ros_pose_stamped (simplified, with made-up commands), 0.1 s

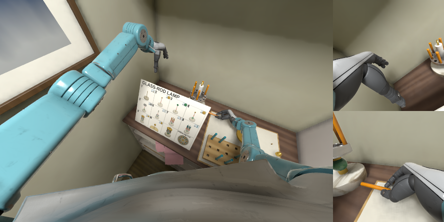R 481 -436 19, 43 58 -69, 80 -60 0, 1, tips 17 35 123, 16 57 124, 6 44 69. L 655 -57 356, 10 -11 -99, -80 58 -15, 96, tips 15 12 123, 21 -106 124, 4 -106 125. Base. Camera 99 -10 701, 57 -8 -82, -14 -99 0
right_pose: {position: {x: 0.4815, y: -0.4361, z: 0.0193}, orientation: {x: -0.824, y: -0.409, z: -0.351, w: 0.176}}
right_gripper: {position: 0.0005}
right_thumb: {thumb_x: 0.0168, thumb_y: 0.0348, thumb_z: 0.1232}
right_index: {index_x: 0.0162, index_y: 0.0569, index_z: 0.1238}
right_middle: {middle_x: 0.0063, middle_y: 0.0436, middle_z: 0.0686}
left_pose: {position: {x: 0.6554, y: -0.0569, z: 0.3556}, orientation: {x: -0.452, y: 0.889, z: -0.074, w: 0.021}}
left_gripper: {position: 0.0960}
left_thumb: {thumb_x: 0.0152, thumb_y: 0.0120, thumb_z: 0.1231}
left_index: {index_x: 0.0212, index_y: -0.1057, index_z: 0.1242}
left_middle: {middle_x: 0.0041, middle_y: -0.1062, middle_z: 0.1253}
base: {forward: 0.0000, left: 0.0000, turn_left: 0.000}

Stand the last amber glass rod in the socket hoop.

right_pose: {position: {x: 0.4816, y: -0.4359, z: 0.0194}, orientation: {x: -0.824, y: -0.409, z: -0.351, w: 0.176}}
right_gripper: {position: 0.0000}
right_thumb: {thumb_x: 0.0158, thumb_y: 0.0416, thumb_z: 0.1212}
right_index: {index_x: 0.0172, index_y: 0.0515, index_z: 0.1223}
right_middle: {middle_x: 0.0063, middle_y: 0.0436, middle_z: 0.0656}
left_pose: {position: {x: 0.6555, y: -0.0573, z: 0.3555}, orientation: {x: -0.452, y: 0.889, z: -0.073, w: 0.021}}
